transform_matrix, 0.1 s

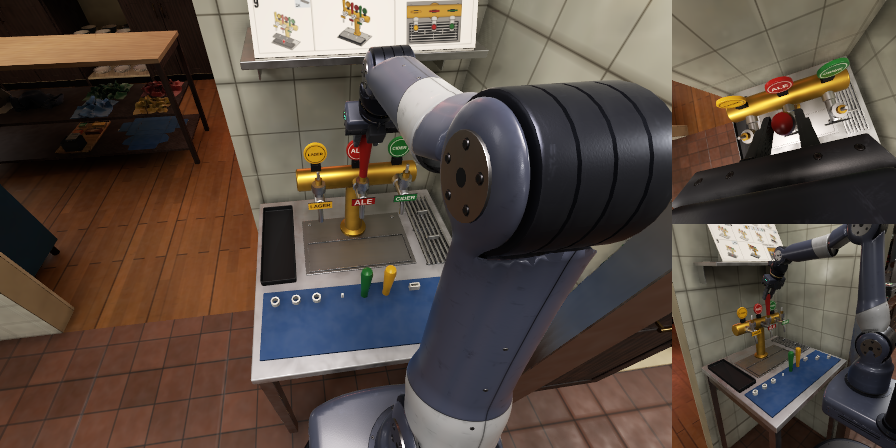R 602 -2 381, 53 -1 -85, -2 -100 0, 33. Base. Head -8 47. Camera 20 143 756, 67 -9 -74, -13 -99 0
matrix: 0.849 -0.024 0.527 0.602 -0.020 -1.000 -0.015 -0.002 0.528 0.002 -0.849 0.381; gripper: 0.033
base: 0.000 0.000 0.000
head: -0.132 0.827

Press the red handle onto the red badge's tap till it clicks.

matrix: 0.850 -0.025 0.526 0.601 -0.019 -1.000 -0.016 -0.002 0.526 0.003 -0.850 0.381; gripper: 0.043
